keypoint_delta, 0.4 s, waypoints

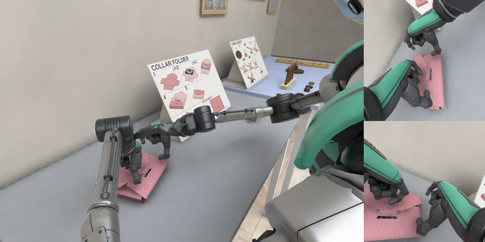R -102 418 605, -43 90 -3, -73 -33 60, 47, tips 14 1 112, 15 83 114, 6 44 74, -10 41 66, -22 39 60. L -118 427 492, 11 99 -8, 16 -10 -98, 30, tips 16 -16 107, 16 -78 108, 6 -44 74, -10 -40 66, -21 -39 60. Base. Camera 1289, 0 46 89, 100 -1 0

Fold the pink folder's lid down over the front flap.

R481491496539506508538525483t501509501i499500501m500500500r500500500l500500500 L496502489502499495500500504t500500500i500500499m500501499r499500500l500499499 B500500500
